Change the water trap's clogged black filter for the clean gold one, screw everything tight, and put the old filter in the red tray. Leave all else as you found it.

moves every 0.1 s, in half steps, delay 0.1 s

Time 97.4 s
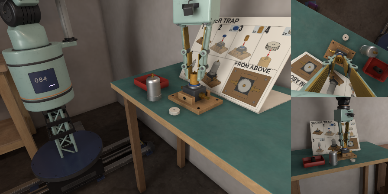C525 R536554405500600500421500561029e455393447

hold
R500500500
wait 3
R500500500500500500529
hold
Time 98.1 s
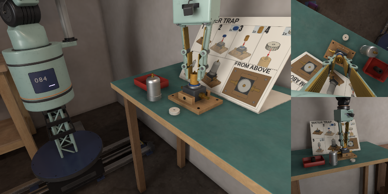C525 R536554405500600500421500561029e455393447

hold
hold
hold
hold
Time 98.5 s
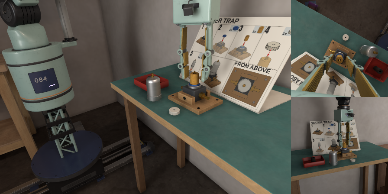C525 R536554405500600500421500561058e455393447

R500494500
R500482500
R500466500500502500500
R500450500500504500500
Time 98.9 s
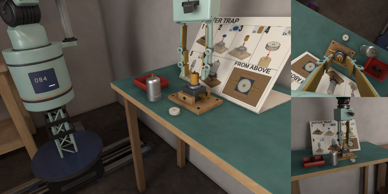C525 R536550405500600500421501561059e454391448

R497446497500508500500
R486456488501512501500
R471480476501514501500
R454512458501516501500
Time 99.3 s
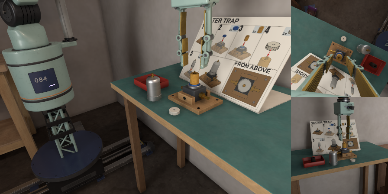C525 R533541403500600500426500567059e450386448

R440534447500516500500
R436556443500516500500
R440566447500516500500
R450576457500516500500
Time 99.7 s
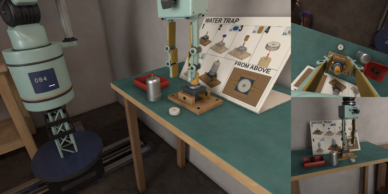C525 R520551392501600500435500576059e446388439

R464578468499516501500
R478566483499512501500
R490546493499508501500
R497530497
